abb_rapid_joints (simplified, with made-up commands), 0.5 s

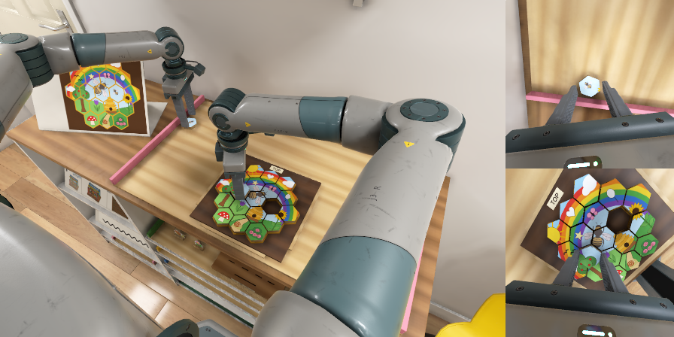R joints 89 11 -101 106 -94 80 -24, 501 46 48, 0 0 -100, -87 -50 0, 45. L joints 86 46 -96 82 -91 81 -37, 680 359 43, 0 0 -100, -96 -29 0, 56. Torso joints 730. Base. Camera 120 -238 674, 55 35 -76, 49 -87 -4
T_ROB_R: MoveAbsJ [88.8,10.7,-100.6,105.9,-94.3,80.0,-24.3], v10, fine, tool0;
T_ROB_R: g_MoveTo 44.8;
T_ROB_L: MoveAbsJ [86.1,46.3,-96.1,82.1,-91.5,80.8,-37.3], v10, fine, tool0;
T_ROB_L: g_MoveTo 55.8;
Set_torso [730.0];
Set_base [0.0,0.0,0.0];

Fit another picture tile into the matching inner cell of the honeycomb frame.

T_ROB_R: MoveAbsJ [87.8,10.6,-101.2,105.5,-95.4,79.5,-24.3], v20, fine, tool0;
T_ROB_R: g_MoveTo 34.8;
T_ROB_L: MoveAbsJ [85.0,46.2,-96.3,81.7,-92.1,79.7,-37.4], v30, fine, tool0;
Set_base [0.1,0.0,0.0];
